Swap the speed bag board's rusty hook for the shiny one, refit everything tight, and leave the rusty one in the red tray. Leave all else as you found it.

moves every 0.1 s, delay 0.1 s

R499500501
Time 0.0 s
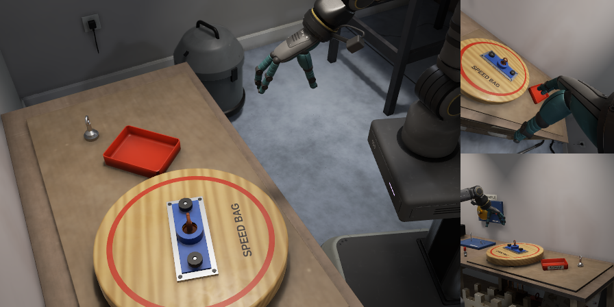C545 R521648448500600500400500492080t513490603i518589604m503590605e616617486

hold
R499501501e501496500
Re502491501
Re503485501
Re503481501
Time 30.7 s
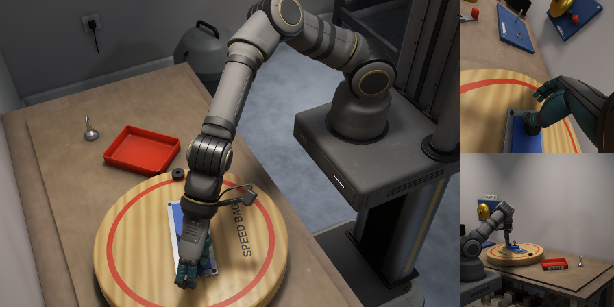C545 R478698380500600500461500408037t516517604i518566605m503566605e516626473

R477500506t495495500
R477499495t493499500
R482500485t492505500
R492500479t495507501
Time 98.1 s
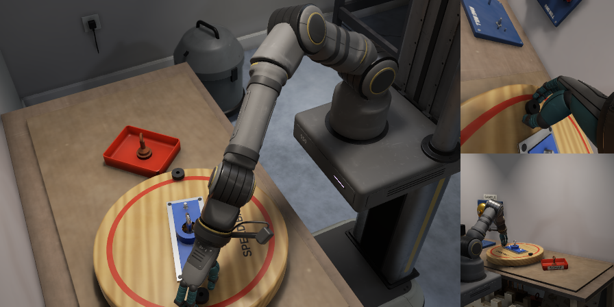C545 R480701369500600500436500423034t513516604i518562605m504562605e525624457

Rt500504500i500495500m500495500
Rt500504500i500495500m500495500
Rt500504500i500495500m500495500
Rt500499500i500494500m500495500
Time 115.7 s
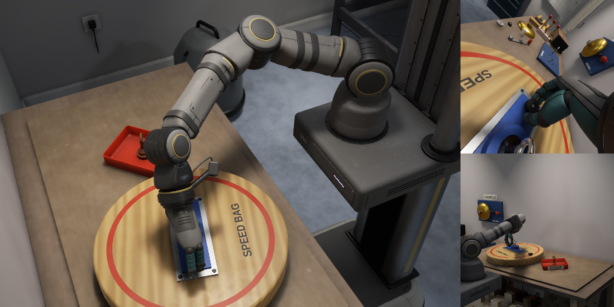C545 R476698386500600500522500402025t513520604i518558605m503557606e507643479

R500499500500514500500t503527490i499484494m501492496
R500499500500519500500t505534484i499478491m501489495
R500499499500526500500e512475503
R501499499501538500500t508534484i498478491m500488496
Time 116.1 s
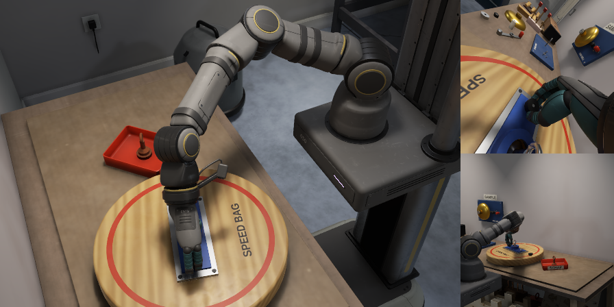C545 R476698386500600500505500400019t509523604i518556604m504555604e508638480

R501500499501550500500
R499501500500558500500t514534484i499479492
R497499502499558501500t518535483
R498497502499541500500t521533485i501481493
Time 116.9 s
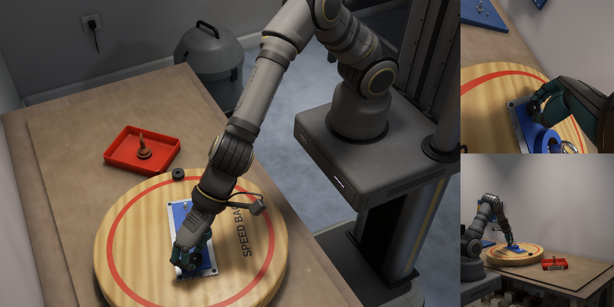C545 R477699386500600499426499433016t500525602i519552604m504555605e531614464

R499499502501505500500t521518495i498493497m499493497
R499499502501524499500t520516496m499494498
R499499502501542499500t519515497i498493498m500495498
R499498502500539500500t520517495i497491497m500494497
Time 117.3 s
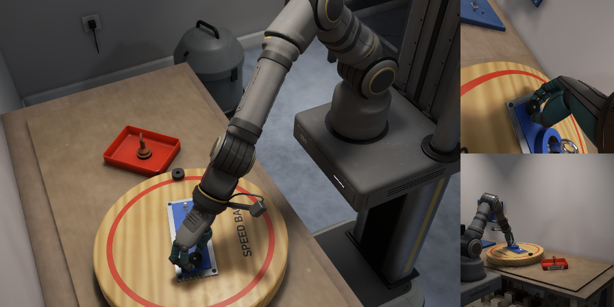C545 R477699386500600499420500439017t502525603i519553604m503555605e533614462

R499498502500524501500t522522492i497488496m500492497
hold
Rt524522492m500491497
hold
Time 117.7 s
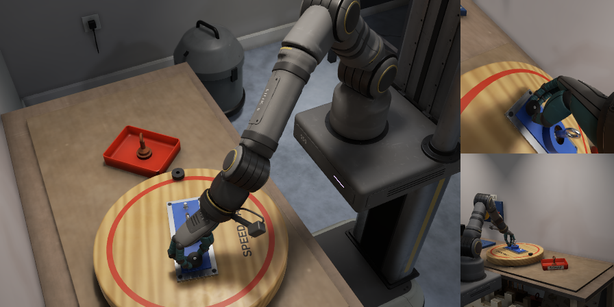C545 R476698385500600499405500469015t500526602i519552604m503555605e538614455

Rt515517495i498491497m500493497
Rt507506500i499497499m500498499
R499498503t501499500i500501500m500501500
Rt502498500i500502500m500501500
Rt503497500i500503500m500502500
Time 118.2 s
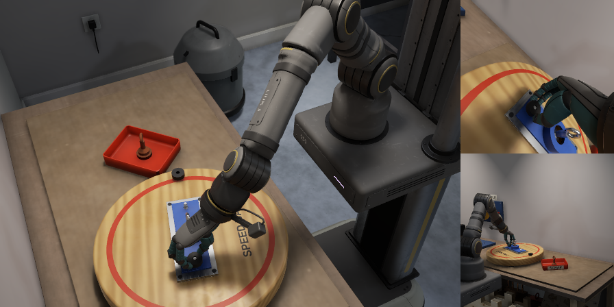C545 R477698385500600499405500469016t497525602i519552604m503556605e538614455

Rt502497501i500503500m500502500
Rt503493501i499506500m500505500
Rt507489502i499513501m500510500
Rt509491502i498513501m500507500
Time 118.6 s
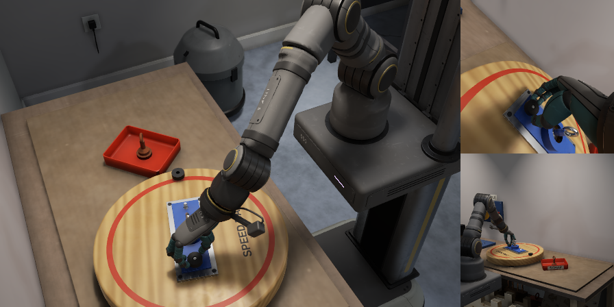C545 R476698386500600499404500470024t500521602i520557604m503559605e538614455

Rt509494501i499506500m501504500
Rt506498501
Rt504499500
hold
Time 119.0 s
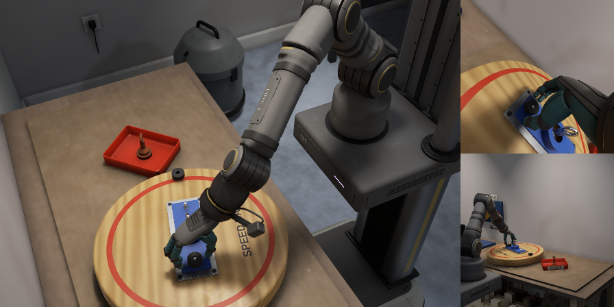C545 R476698386500600499404500471041t510512604i518567605m503566605e538614455

hold
R500499500t501500500
hold
R500496501
R499488501
R499476502
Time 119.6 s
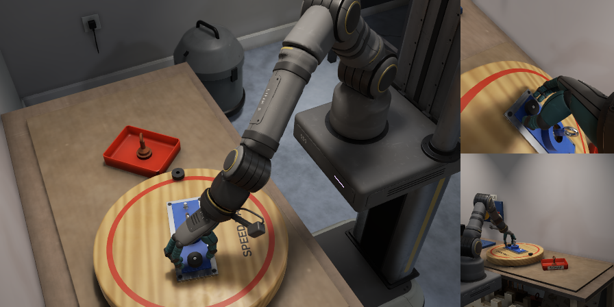C545 R476698386500600500404500470042t512512604i518567605m504566605e538614455

R499461504
R498453510
R496460526501502500500
R492474543501504500500
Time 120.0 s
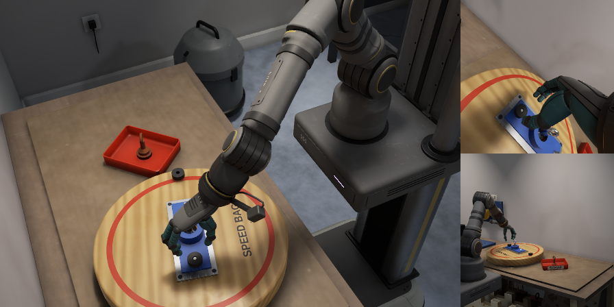C545 R476686387500600499404500471042t513512604i518567605m504566605e541611459

R490488556501505500500
R488496561500505500500
R488500562501506500500
R488502562501506500500
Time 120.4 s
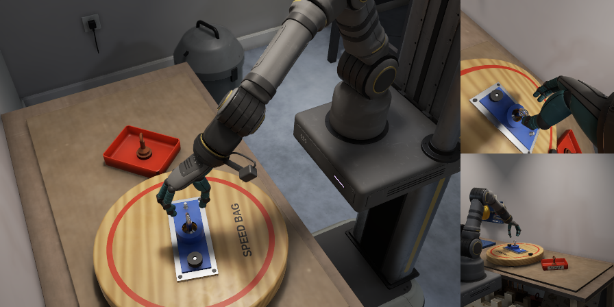C545 R473680404500600500403500475042t513512604i518567605m504566605e547605468

R488504562501505499500
R488508561501504499500
R488512558
R488515552500501500500
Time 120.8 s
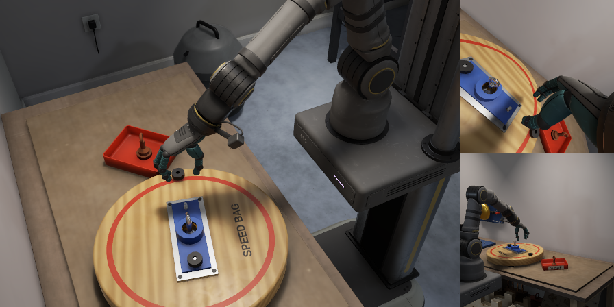C545 R469681426500600501402500482042t513512604i518567605m504566605e552602475

R490514542
R493511530
R496506517
hold
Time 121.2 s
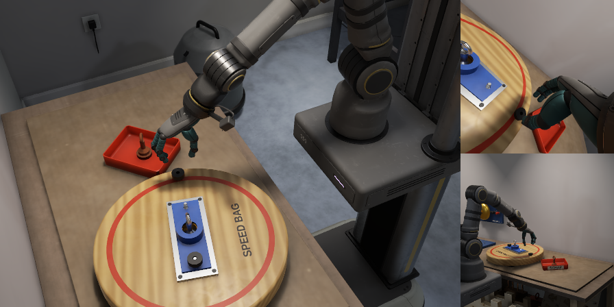C545 R466686442500600501402500482042t513512604i518567605m504566605e553601479

hold
hold
R498508499
R497518498500499500500
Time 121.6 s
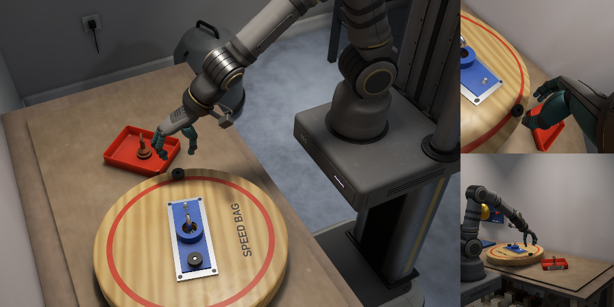C545 R466687444500600501402500482042t513512604i518567605m504566605e553601479

R496528497
R497532497499499500500
R498530498
R499524499
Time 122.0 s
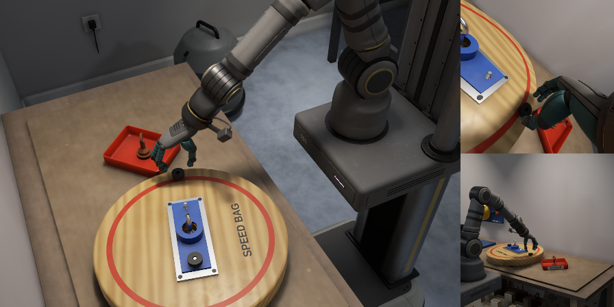C545 R464696443500600500402500481042t513512604i518567605m504566605e548603477

R499515500e491503496
hold
hold
hold
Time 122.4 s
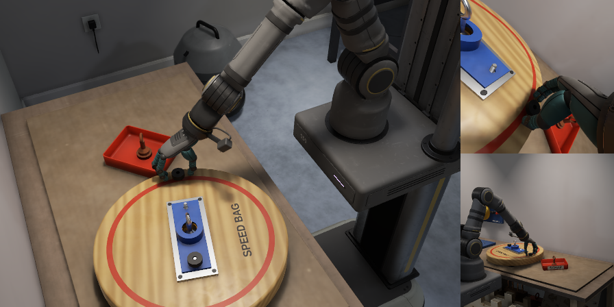C545 R464701442500600500402500481042t513512604i518567605m504566605e544604475

hold
Rt500503500i500498500m500497500
Rt500505500i500495500m500495500
Rm500495500
Rt500504500i500496500m500495500
Rt500504500i500496500m500495500
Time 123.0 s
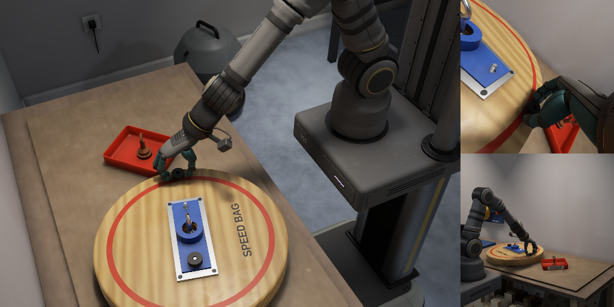C545 R464701442500600500402500481034t513516604i518563605m504562605e544604475

Ri500496500m500495500
Rt500504500i500496500m500495500
Rt500504500i500496500m500495500
Rt500499500i500496500m499500500
